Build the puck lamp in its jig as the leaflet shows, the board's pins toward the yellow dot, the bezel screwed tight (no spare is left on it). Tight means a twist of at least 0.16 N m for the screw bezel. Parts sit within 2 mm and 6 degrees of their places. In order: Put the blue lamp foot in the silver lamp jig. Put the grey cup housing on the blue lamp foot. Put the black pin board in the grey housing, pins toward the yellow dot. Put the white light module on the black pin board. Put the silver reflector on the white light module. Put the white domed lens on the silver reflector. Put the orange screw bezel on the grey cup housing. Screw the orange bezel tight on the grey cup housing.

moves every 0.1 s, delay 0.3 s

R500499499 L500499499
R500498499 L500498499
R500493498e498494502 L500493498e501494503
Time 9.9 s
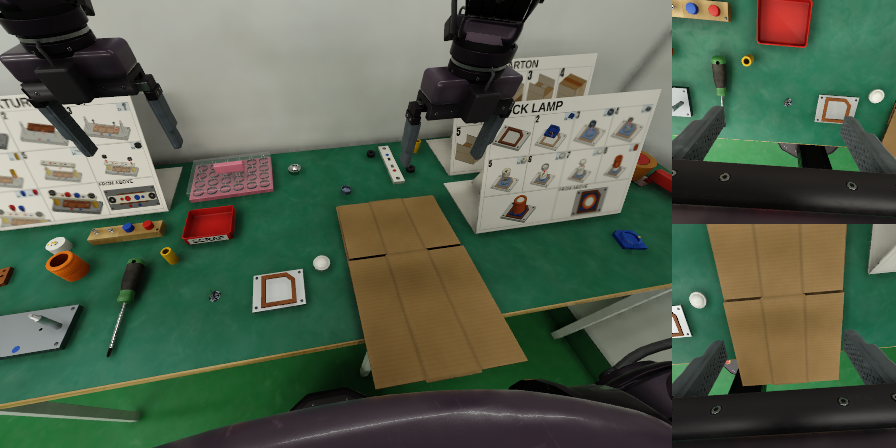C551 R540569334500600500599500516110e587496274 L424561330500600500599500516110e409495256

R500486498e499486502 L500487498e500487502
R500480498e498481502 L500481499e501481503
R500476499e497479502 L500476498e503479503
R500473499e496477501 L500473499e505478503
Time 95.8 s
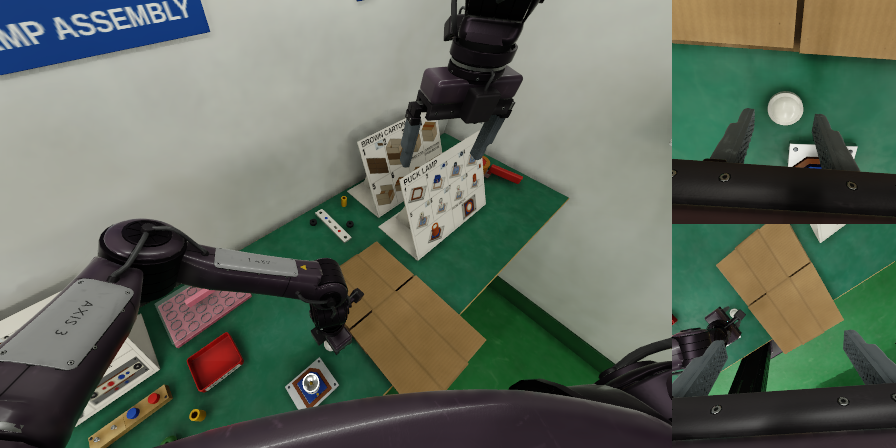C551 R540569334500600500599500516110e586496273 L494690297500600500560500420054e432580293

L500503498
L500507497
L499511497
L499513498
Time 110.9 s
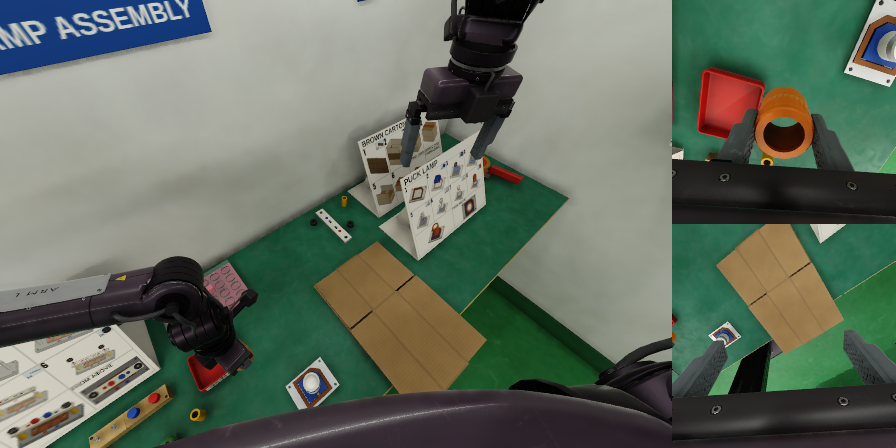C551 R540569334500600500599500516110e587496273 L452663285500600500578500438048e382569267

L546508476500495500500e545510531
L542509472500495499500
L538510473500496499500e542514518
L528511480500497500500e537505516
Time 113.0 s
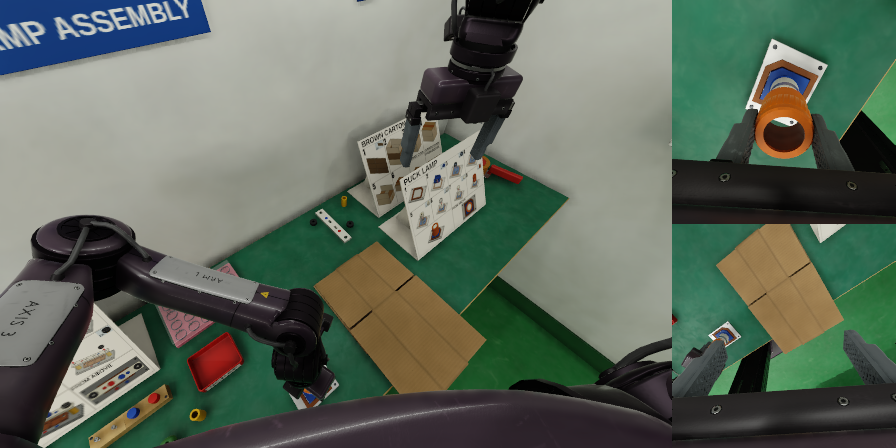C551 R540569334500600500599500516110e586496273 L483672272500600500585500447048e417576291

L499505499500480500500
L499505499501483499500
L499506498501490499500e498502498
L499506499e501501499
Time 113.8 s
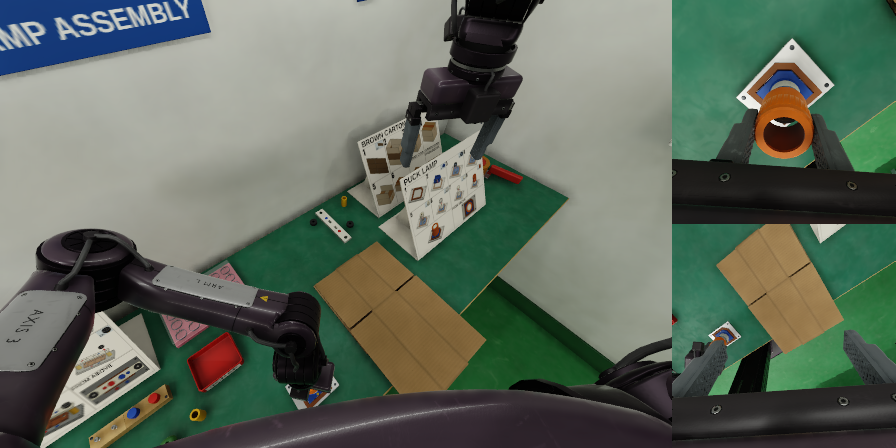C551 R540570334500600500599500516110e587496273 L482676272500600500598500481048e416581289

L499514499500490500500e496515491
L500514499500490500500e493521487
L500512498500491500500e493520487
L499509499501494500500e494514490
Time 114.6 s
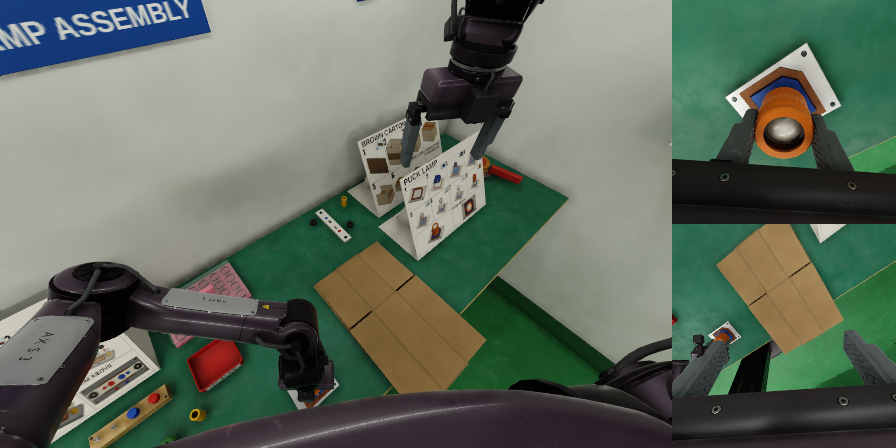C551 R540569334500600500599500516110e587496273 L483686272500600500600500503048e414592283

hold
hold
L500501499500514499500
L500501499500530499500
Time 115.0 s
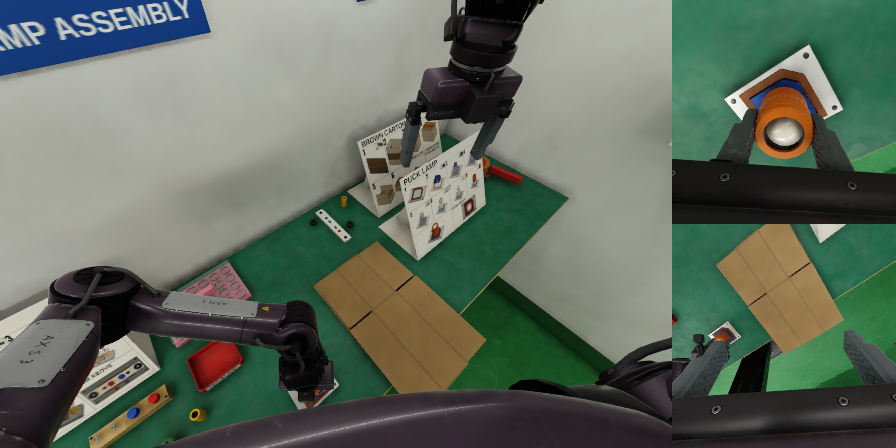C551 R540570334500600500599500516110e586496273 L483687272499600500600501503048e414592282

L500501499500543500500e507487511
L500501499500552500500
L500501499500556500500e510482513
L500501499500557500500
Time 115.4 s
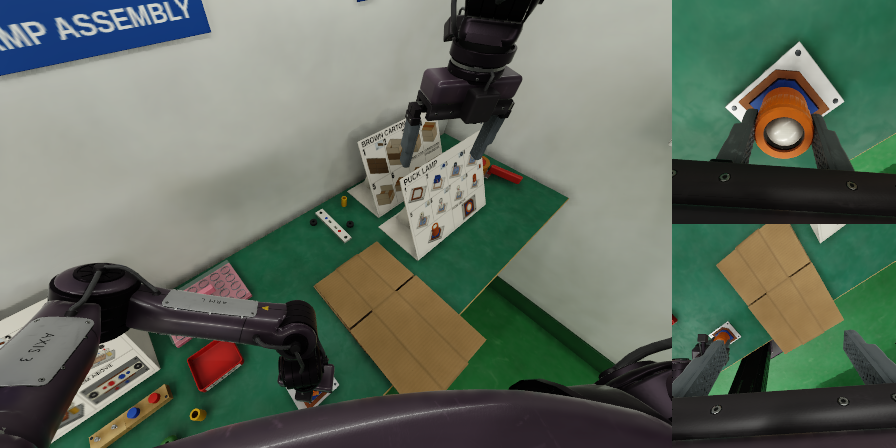C551 R540570334500600500599500516110e586496274 L483687272500600500597500474048e415589285

L500501499500556500500e514480513
L500501498500556500500
L500501498500556500500
L500501498500557500500e509488507
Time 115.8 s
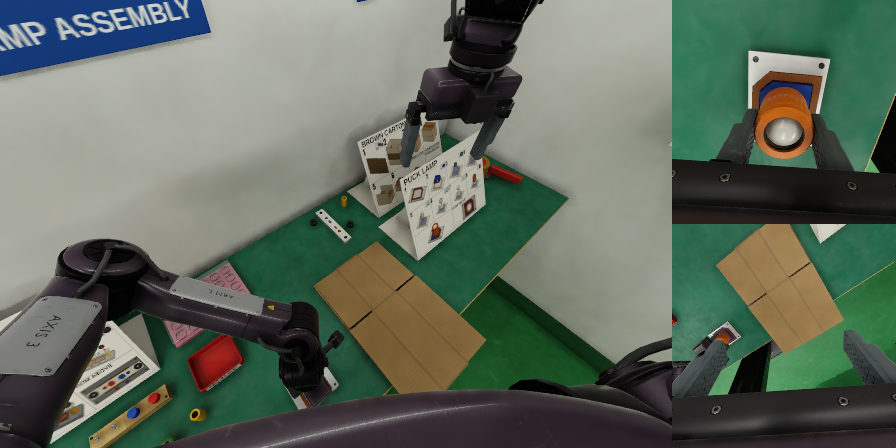C551 R540570334500600500599500516110e586496274 L483687272500600500546500411048e420581291

L500501498500557500500e505495503
L500501498500556500500e504498501
L500501498500556500500e501500500
L499501498500557500500e500501499
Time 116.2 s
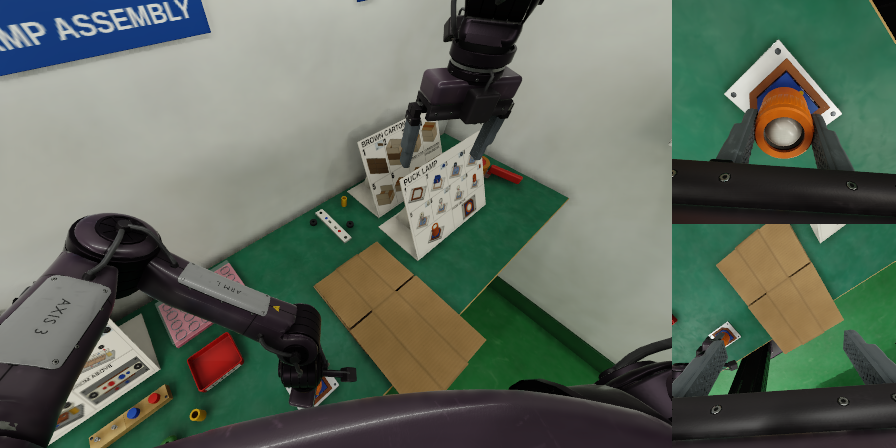C551 R540570334500600500599500516110e586496273 L482687272500600500464500407048e424576293

L499501498500556500500e502498501
L499501498500556501500e502499501
L499501498500557501500e500503499
L499502498500556500500e501500500
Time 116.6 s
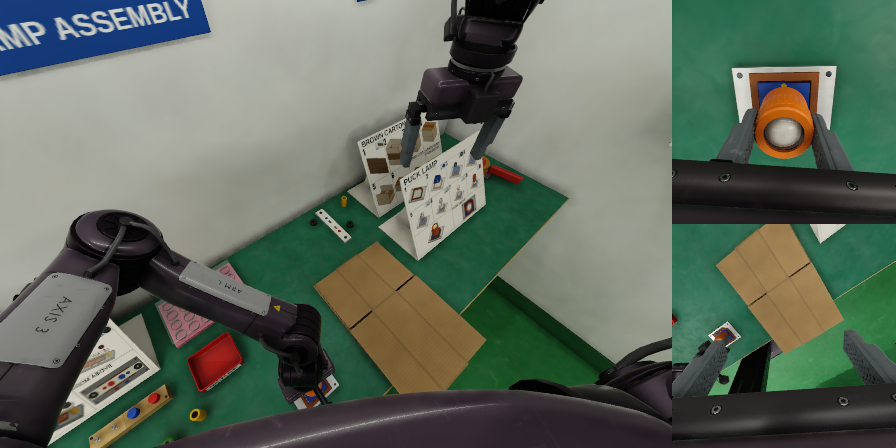C551 R540570334500600500599500516110e586496273 L483687272500600500406501465048e425575294

L499502498500556500500e502498501
L499501498500557500500e501500500
L499501498500556500500e500502499
L498501498500556500500e499502499
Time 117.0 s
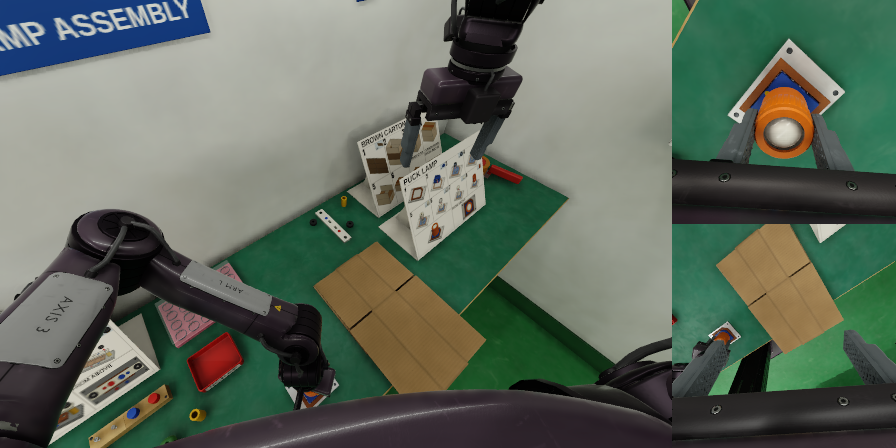C551 R540570334500600500599500516110e586496273 L483687272500600500411500546048e425575294

L498501498500556500500e500500500
L498501499500556500500e499502499
L498501499501557500500e500501499
L499501499501556500500e502498501
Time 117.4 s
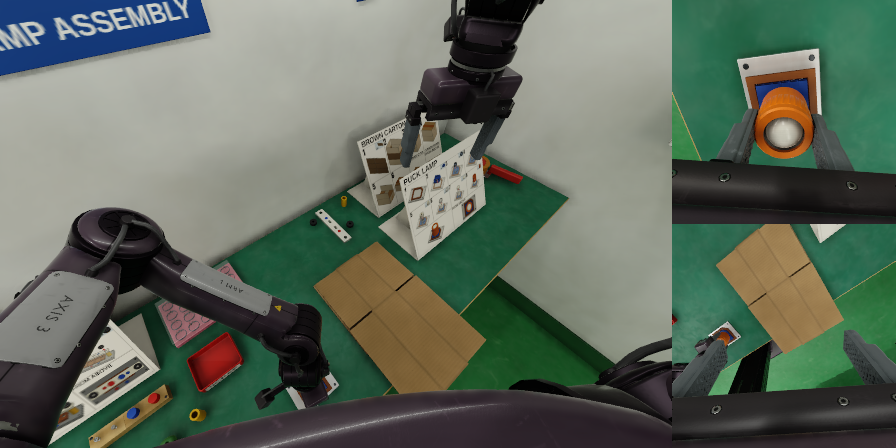C551 R540569334500600500599500516110e586496273 L483687272500600500475500597048e425575294

L499502499500556500500e501500500
L499502499500556500500
L499501499500556500500
L499501499500555500500e518483507
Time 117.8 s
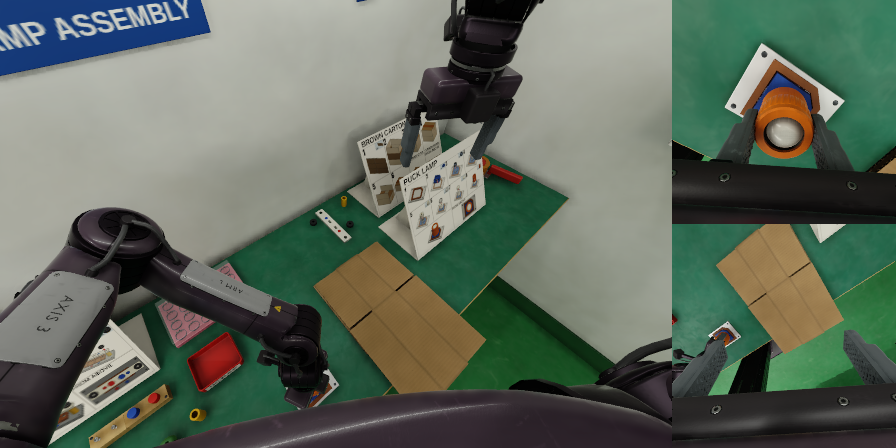C551 R540570334500600500599500516110e586496273 L483687272500600500565500576048e425575294

L500501499501546500500e521481507
L501501499500536499500e544464508
L500501499500522500500e547465505
L499501499500509500500
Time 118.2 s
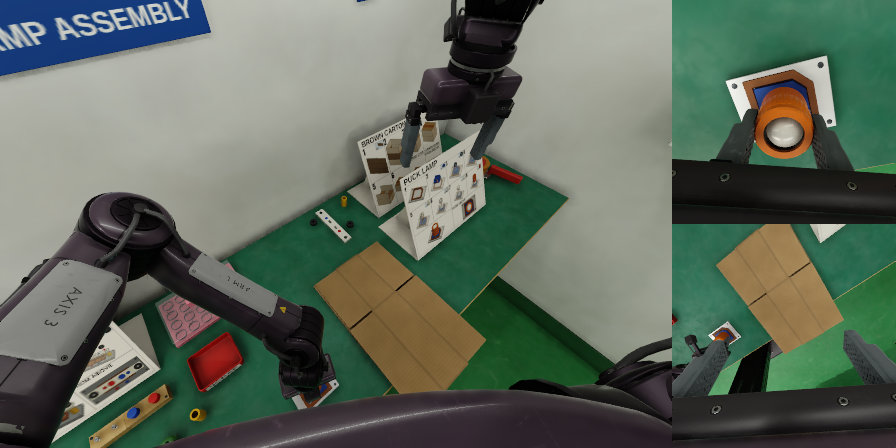C551 R540570334500600500599500516110e586496273 L482687272500600500599500516048e433568297

hold
hold
L499501499500500500514
L499501499500500500510
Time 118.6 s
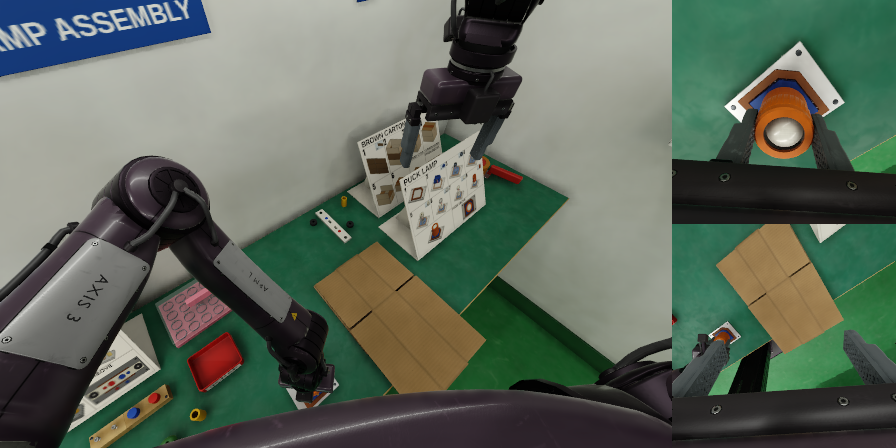C551 R540570334500600500599500516110e586496274 L482687272500600500599500490048e444559298

hold
hold
hold
hold
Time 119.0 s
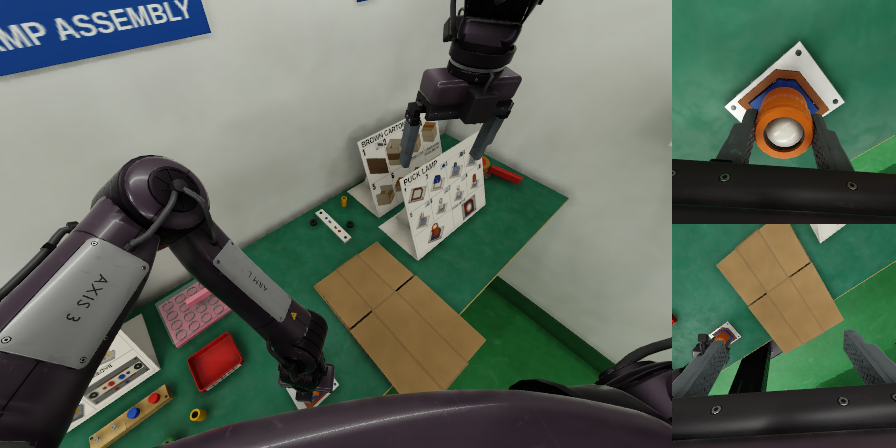C551 R540570334500600500599500516110e586496273 L483687272500600500599500490048e445559298

hold
L500500499501490500500
L500500499501475500500
L499499499500461500500
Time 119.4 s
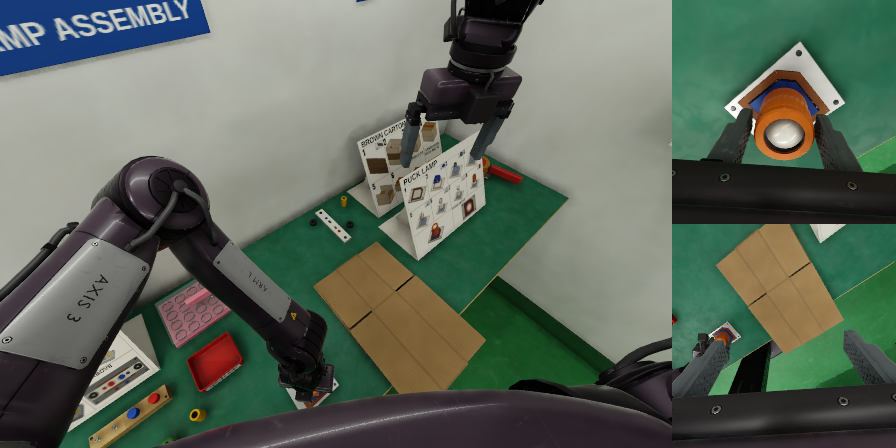C551 R540570334500600500599500516110e586496273 L482688272500600500599500490058e445559298

L499499499500451499500e469520497
L500500499500447499500e453539489
L499500499500445500500e451548482
L497500499500445501500
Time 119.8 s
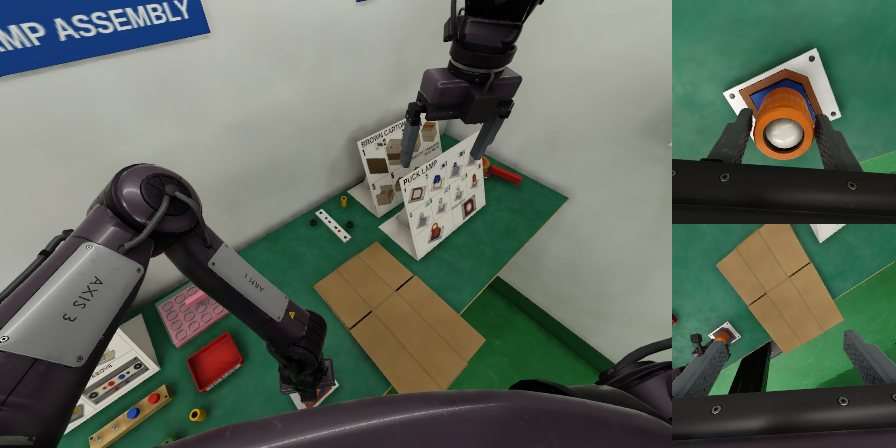C551 R540570334500600500599500516110e586496273 L482688272500600500594500533058e436565298

L499500499501446500500
L501500499501445500500
L500500499500444500500
L500499499500445500500
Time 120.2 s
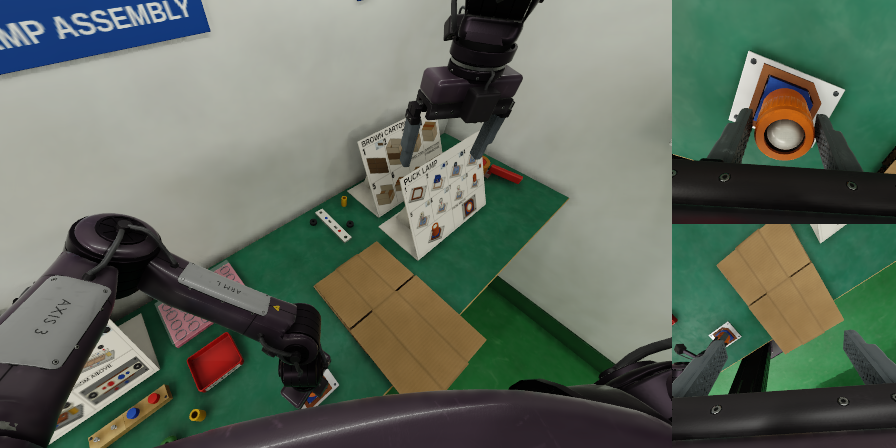C551 R540569334500600500599500516110e587496273 L483687272500600500539500592058e422580291

L500499499500445500500
L499500499500445500500
L499500499501445500500e493512489
L500500498501445500500
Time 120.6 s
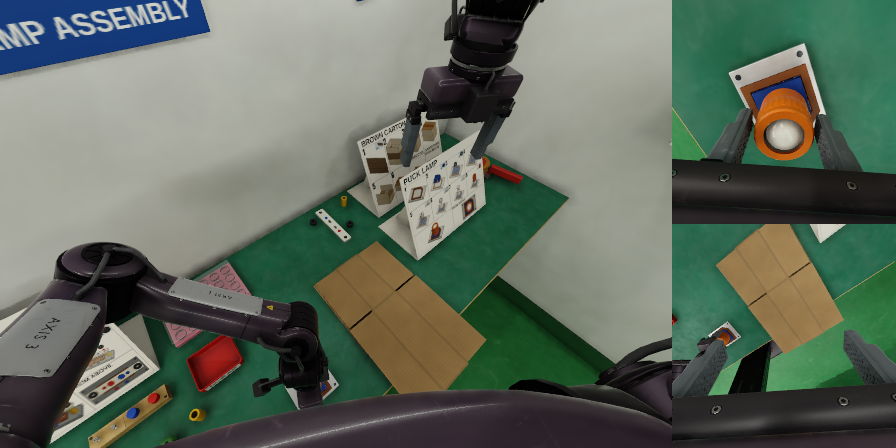C551 R540569334500600500599500516110e586496273 L483687272500600500457500590058e416588286

L500499498500445500500
L500500499500445500500
L500500500500445500500
L499500499500445500500e497510491
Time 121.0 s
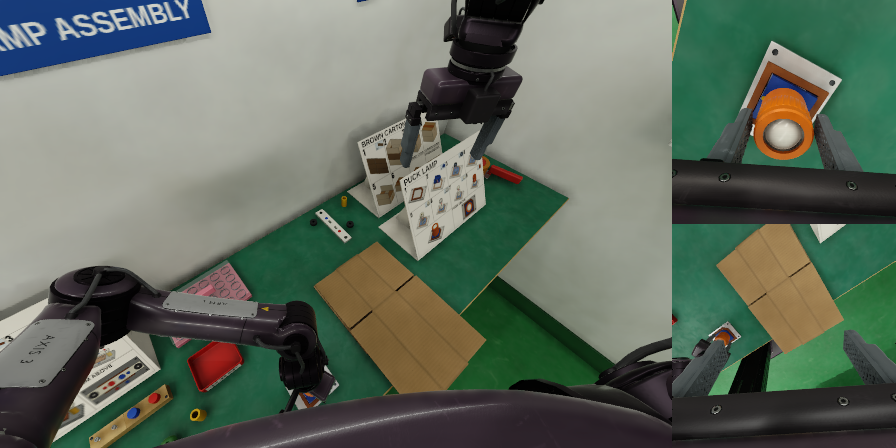C551 R540570334500600500599500516110e587496273 L483688272500600500404500529058e412595280

L499499499501445500500e499503498
L500499499501445500500e501498502
L500499499500445500500e501499500
L500499499500445500500e500502498
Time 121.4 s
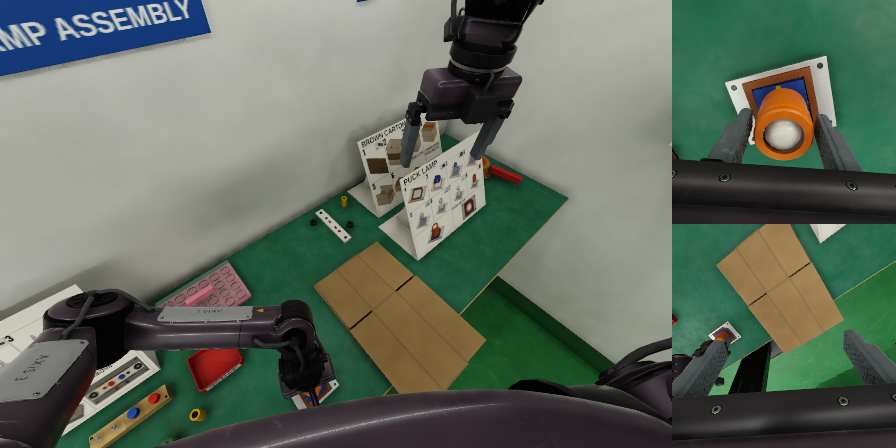C551 R540569334500600500599500516110e586496273 L483687272500600500420500440058e411599276

L499500498500445500500e500499501
L499500498500445500500e500499502
L500499499500445500500e500499501
L500499499500445500500e501498502
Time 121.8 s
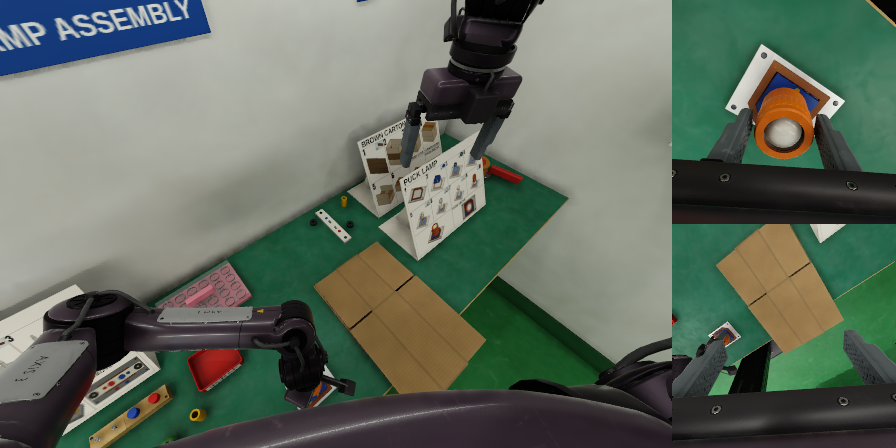C551 R540570334500600500599500516110e586496273 L483687272500600500481500402058e411599276

L500500499500444500500e500500500
L500500499500445500500e500499501
L500499499500445500500e498502498
L500499499500451499500
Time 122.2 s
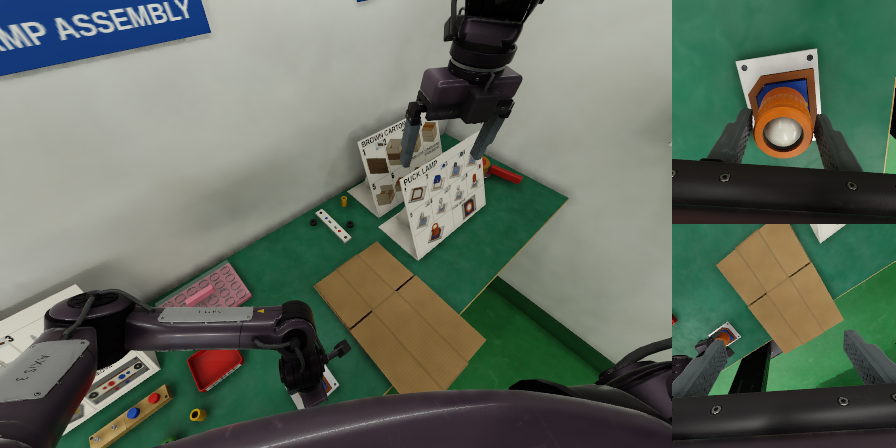C551 R540570334500600500599500516110e586496273 L483687272500600500560500420058e411599276

L499500499500460500500
L499499499500475500500
L500499499500490500500
hold
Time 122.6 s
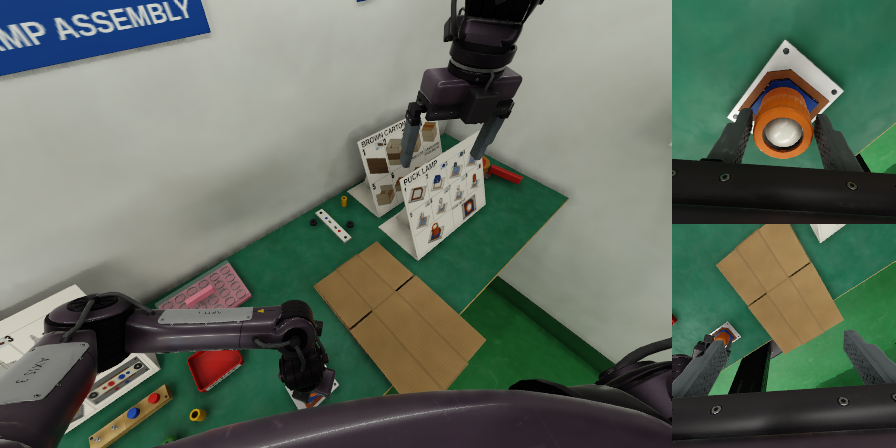C551 R540570334500600500599500516110e586496273 L483687272500600500600500492058e411602273

hold
L499500499501500500487
hold
hold
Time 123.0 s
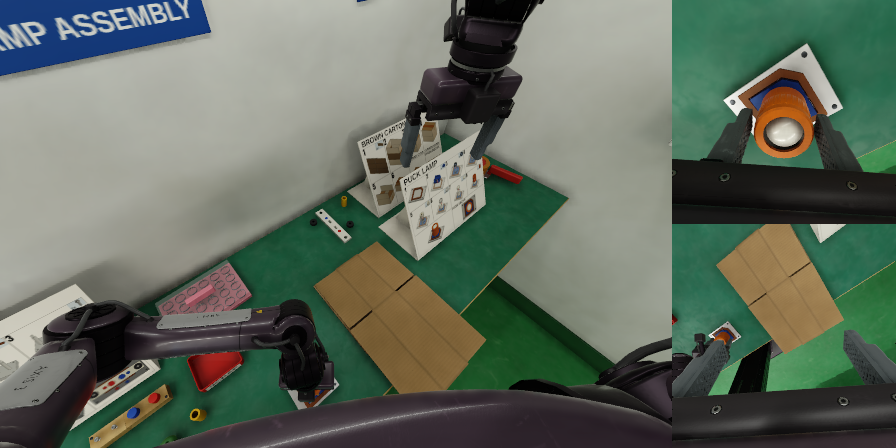C551 R540570334500600500599500516110e586496273 L483687272500600500600500501058e411603273

hold
hold
L500499499500500500494
L500499499500501500500
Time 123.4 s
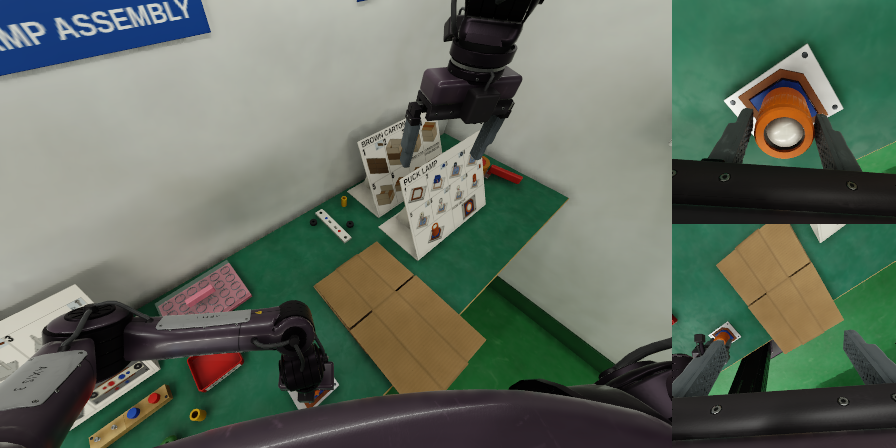C551 R540570334500600500599500516110e586496273 L483687272500600500600500501049e410603273

L500500499500511500500e500495505
L500500499500525500500
L500500499500538500500
L500500499500549500500e503487513
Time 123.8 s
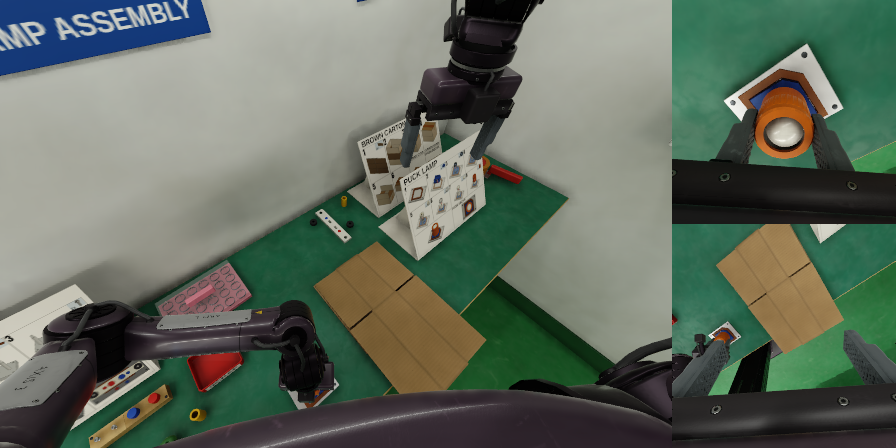C551 R540570334500600500599500516110e586496273 L483687272500600500600500494048e411602273

L500500499500554500500
L500500499499555500500
L500500499500555500500e506484515
L500500499500556500500
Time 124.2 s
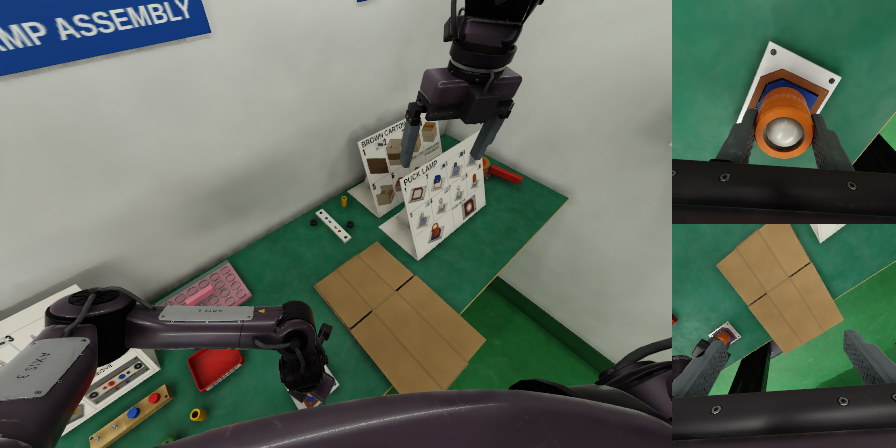C551 R540570334500600500599500516110e587496273 L483687272500600501573501432048e412597278

L500500499500556500500
L500500498500555500500e510482514
L500500498500555500500
L500500498500556500500
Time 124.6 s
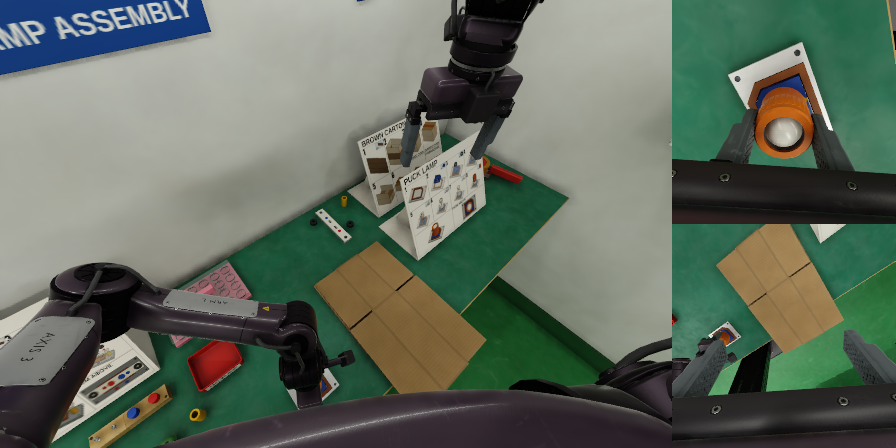C551 R540569334500600500599500516110e586496273 L483687272500600500498500400048e415590284

L500500499500555500500e513481512
L500500499500555500500
L500500498500555500500
L500500498500556500500e512486508
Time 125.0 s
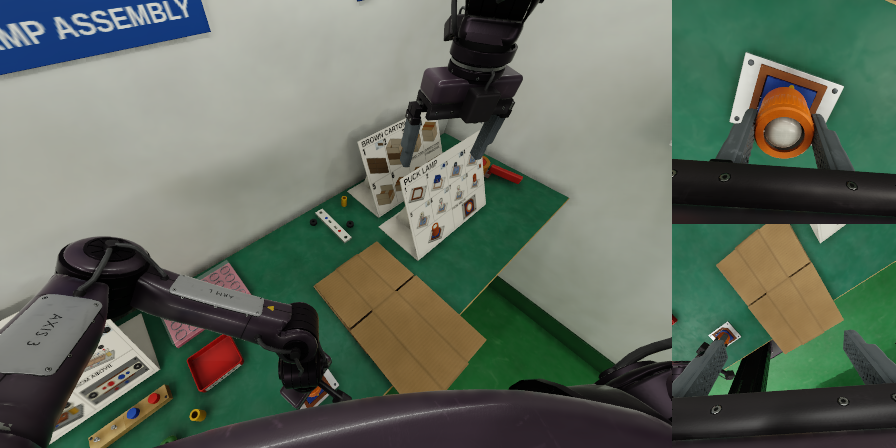C551 R540570334500600500599500516110e587496273 L483687272500600500418500443048e420582290

L499500498500556500500e508492504
L499500499500555500500e502498501
L499500499500555500500e499500500
L499500499500556500500e500500500
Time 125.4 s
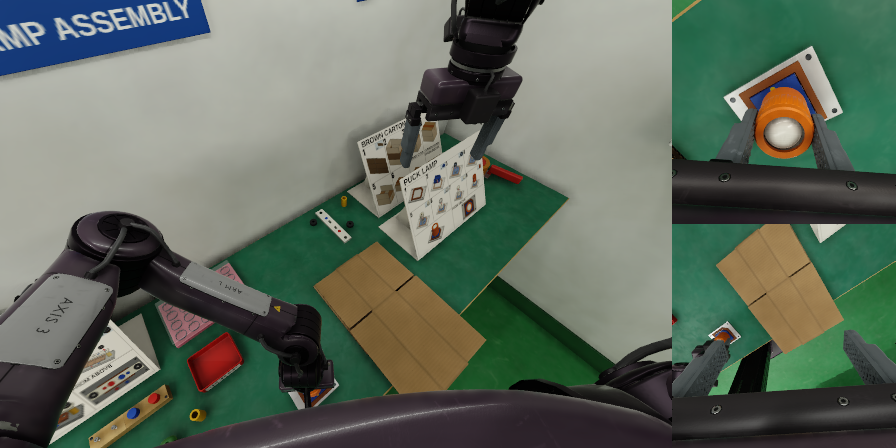C551 R540570334500600500599500516110e586496273 L483687272500600500401500514048e425576294

L499501499500556500500e501499500
L499500499500555500500e500499500
L499500499500555500500e500500500
L499500499500555500500e501498501
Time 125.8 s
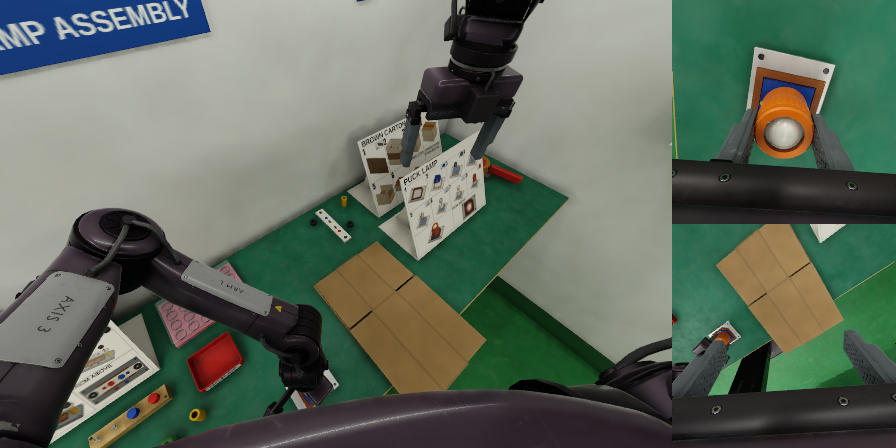C551 R540569334500600500599500516110e586496273 L483687272500600500444500583048e425575294

L499500499500556500500e500500500
L499500499500556500500e497504498
L499500499500555500500
L499500499500555499500
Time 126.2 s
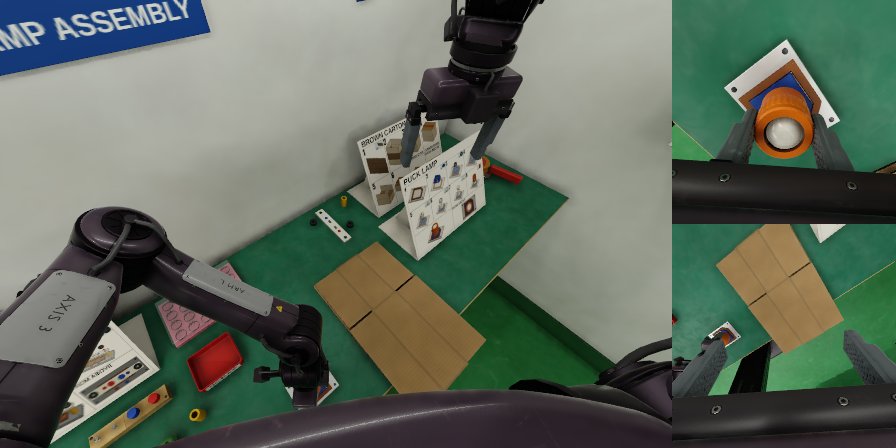C551 R540570334500600500599500516110e586496273 L483687272500600500525500597048e426575294

L500500499500556500500
L500500499500556500500
L500500499500548500500
L501500499500537500500e534472506
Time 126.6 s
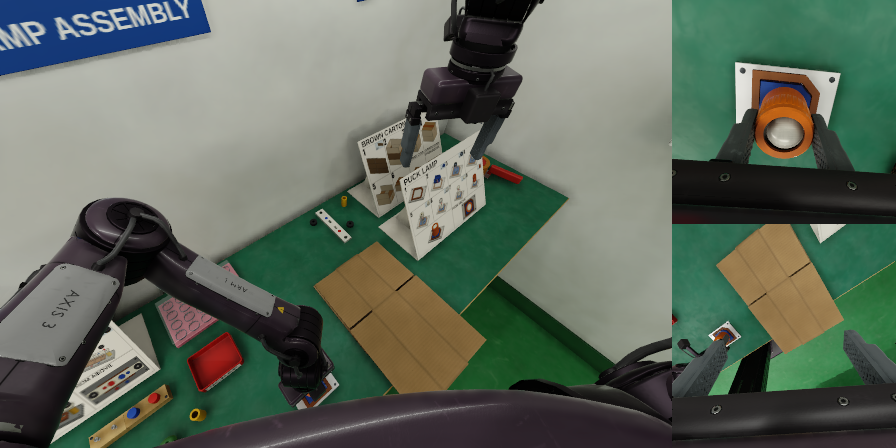C551 R540569334500600500599500516110e586496273 L483687272500600500589500546048e431570296

L500500499500525500500e546465504
L500500499500512500500
Le511492500
hold
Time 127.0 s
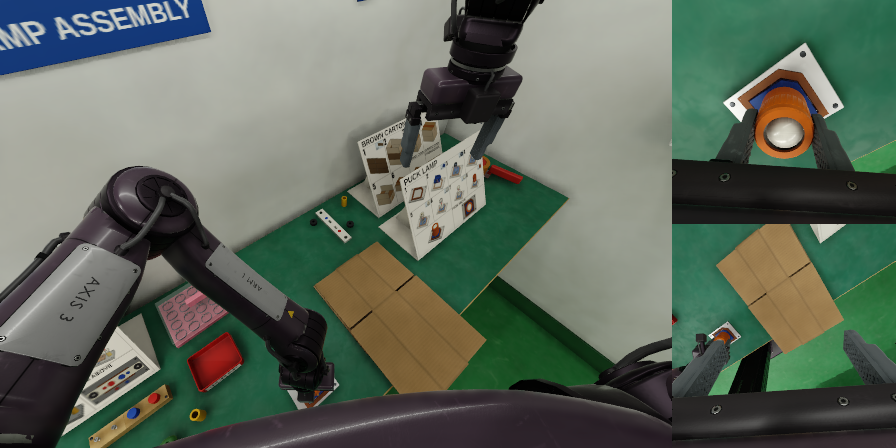C551 R540570334500600500599500516110e587496273 L483688272500600500599500490048e446559298

hold
L500500499500500499515
L500500499501500500510
hold
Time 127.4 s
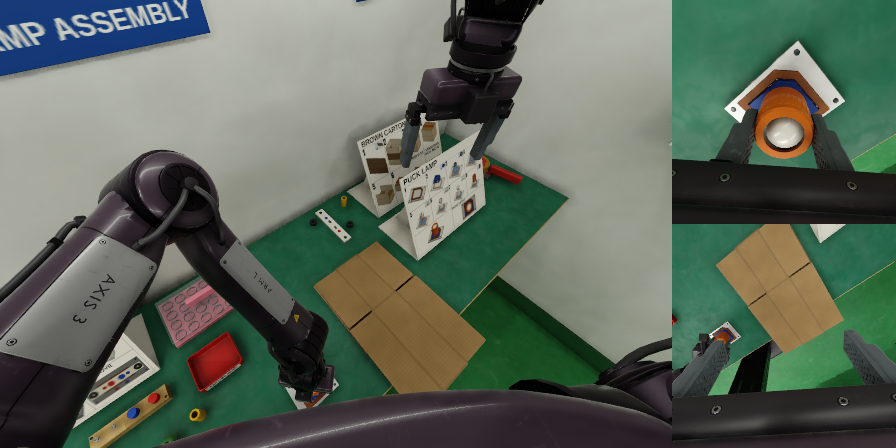C551 R540570334500600500599500516110e586496273 L483688272500600500599500487048e449557298

L500500499500500500500
hold
hold
L498500499500493500500e488506501
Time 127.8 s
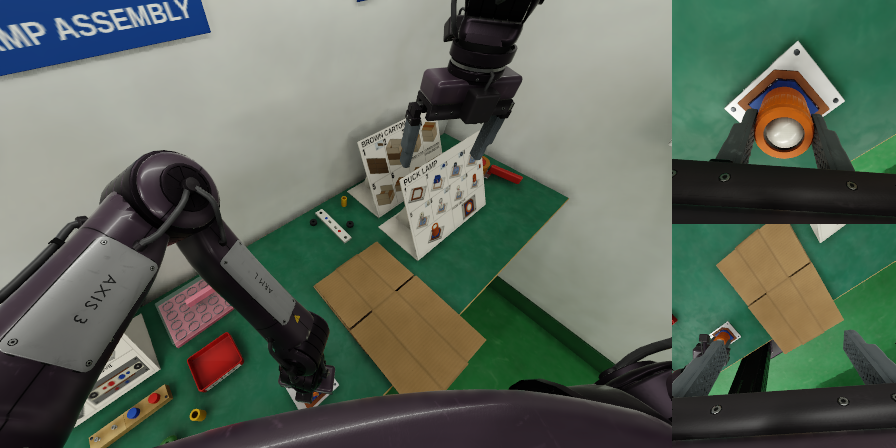C551 R540570334500600500599500516110e586496273 L483688272500600500599500487058e449557298

L499500499500480500500e474516501
L499500499501466500500
L499499499501454500500
L500499499500447499500e460531492
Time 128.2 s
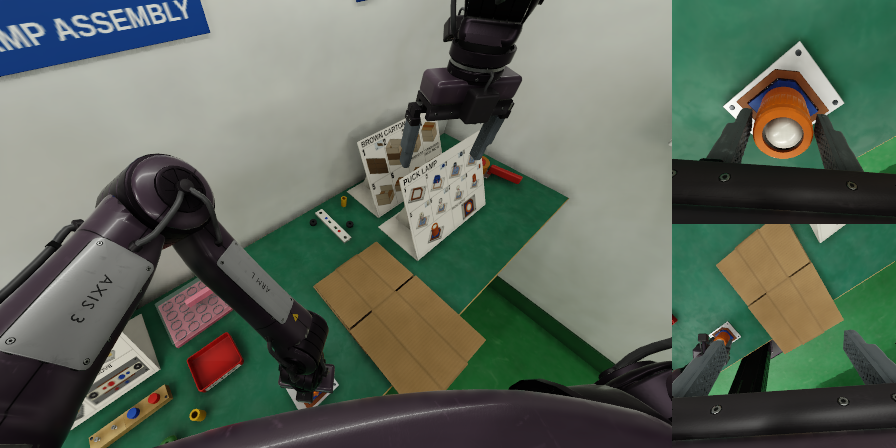C551 R540570334500600500599500516110e586496273 L483688272500600500600500501058e443560298

L500500499500445499500e452541486
L497500499500445500500
L498500499500445500500
L500500499501445500500
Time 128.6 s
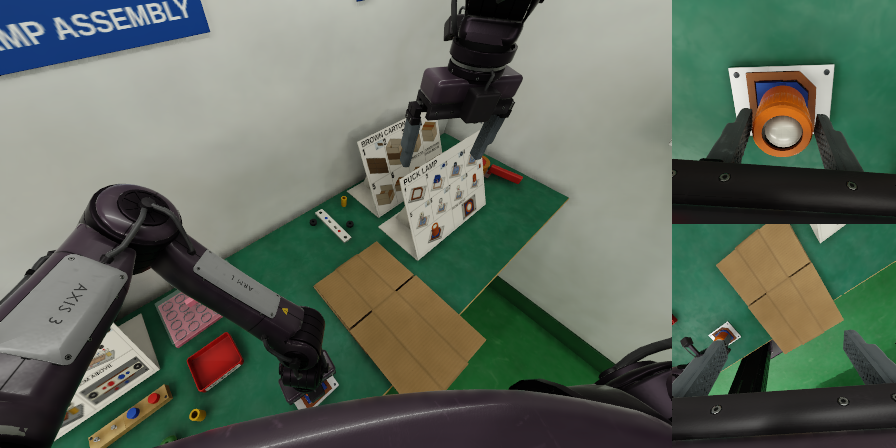C551 R540570334500600500599500516110e586496273 L483688272500600500564500577058e427573295

L501500499501445500500
L501500499500445500500
L500500499500445500500
L499499499500445500500
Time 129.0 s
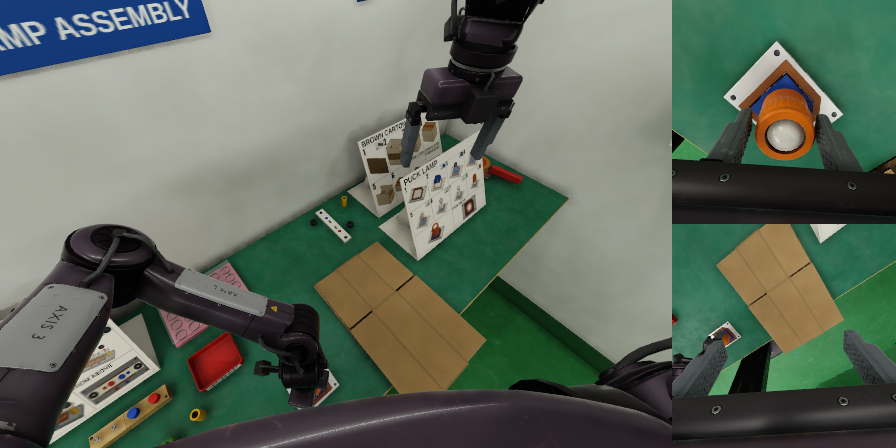C551 R540570334500600500599500516110e587496273 L483688272500600500497500600058e420582290

L499499499500445500500
L499500499500445500500e494512490
L500500499500445500500
L500499499501445500500
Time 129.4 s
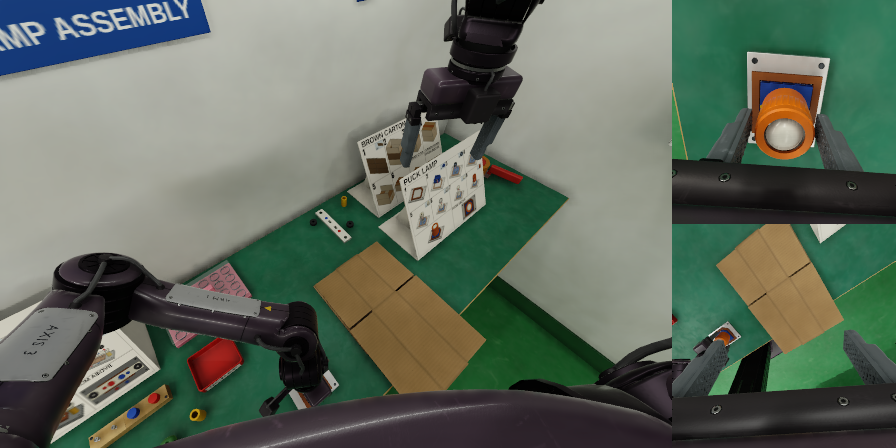C551 R540570334500600500599500516110e587496273 L483688272500600500417500556058e415590284

L499500499501445500500
L500500499500445500500
L500500499500445500500e497512489
L500499499500445500500e500503497
